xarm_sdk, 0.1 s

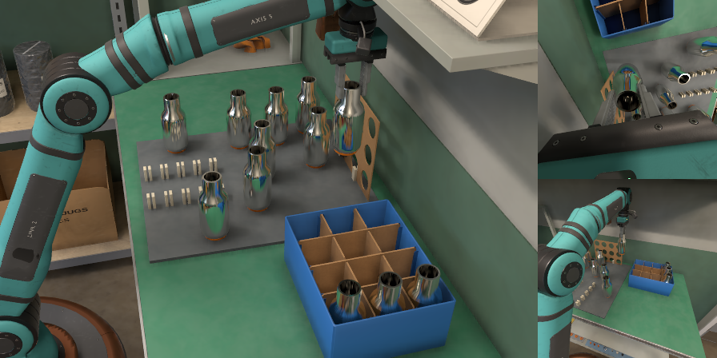R 831 -20 324, 0 0 -100, -100 -1 0, 38. Base. Camera 389 -1082 937, 20 78 -59, 97 -25 0
arm.set_servo_cartesian([831.2, -19.7, 324.3, 179.8, 0.1, -89.4])
arm.set_gripper_position(292)
base.move(0.0, 0.0, 0.0)

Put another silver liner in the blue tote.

arm.set_servo_cartesian([817.5, -113.3, 330.2, 179.8, -0.1, -89.5])
arm.set_gripper_position(216)
